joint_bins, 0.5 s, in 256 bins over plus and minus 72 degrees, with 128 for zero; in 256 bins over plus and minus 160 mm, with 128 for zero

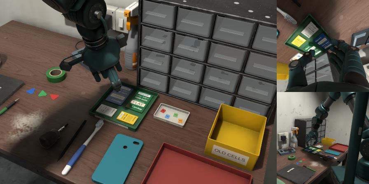R joints -32 31 114 0 17 -64, 515 305 87, 26 16 -95, -12 98 13, 43, tips 0 -33 144, 35 28 147, 12 28 147, -12 29 146, -35 29 147. Camera 355 -341 598, 27 72 -65, 94 -33 2

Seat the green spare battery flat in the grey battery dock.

139 140 107 126 157 62 86 128 128 128 128 128 128 128 128 128 128 128 128 128 128 128
